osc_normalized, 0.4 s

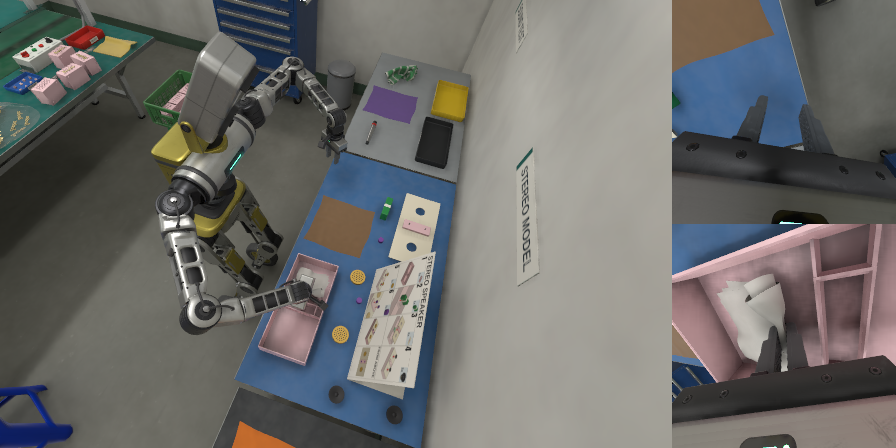R 426 -186 807, 0 37 -93, 1 -93 -37, 8. L 330 359 953, 0 0 -100, -85 52 0, 40. Base. Camera 571 -568 1932, -10 53 -84, 95 31 8

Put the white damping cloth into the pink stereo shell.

[0.000, 0.000, 0.000, 0.003, 0.000, 0.001, 0.54, 0.000, 0.000, 0.000, 0.000, 0.000, 0.000, 0.27, 0.000, 0.000, 0.000]
